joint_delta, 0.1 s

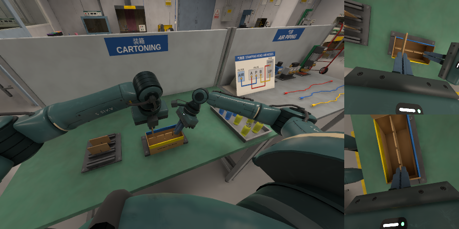R joints 52 58 -59 106 93 -73 132, 438 -195 64, 2 49 -87, 100 -4 0, 2. L joints 84 2 -80 95 -113 100 86, 430 -80 161, 30 -1 -95, -5 -100 0, 2. Torso joints 361. Base. Head -23 41. Camera 107 -33 497, 69 -29 -66, -39 -92 0

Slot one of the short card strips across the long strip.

R500500500500500501500498 L489485494488483498519499 T501 B500500500 E500500
